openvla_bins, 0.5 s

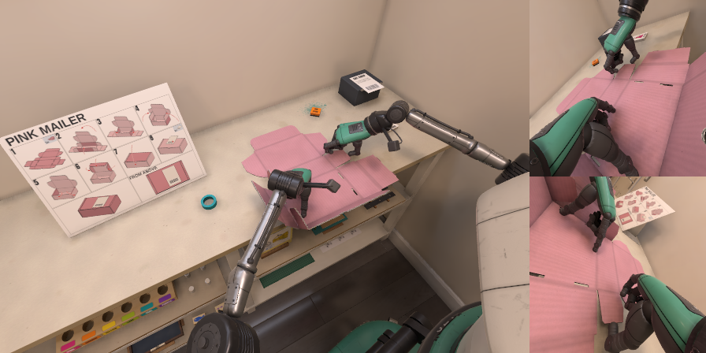R 247 -72 899, -6 52 85, -100 -8 -3, 32, tips 16 14 108, 16 78 108, 6 44 74, -10 40 66, -21 39 60. L 123 58 805, 21 63 75, -21 78 -60, 75, tips 15 16 121, 15 -105 124, 6 -44 74, -10 -40 66, -21 -39 60. Base. Camera 678, -5 -63 -77

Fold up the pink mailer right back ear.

128 120 120 128 128 128 73 128 130 127 128 128 128 128 128 128 128 128 128 128 128 128 128 128 128 128 128 128 158 128 128 128 128 131 129 128 128 128 128 128 128 128 128 128 128 128 128
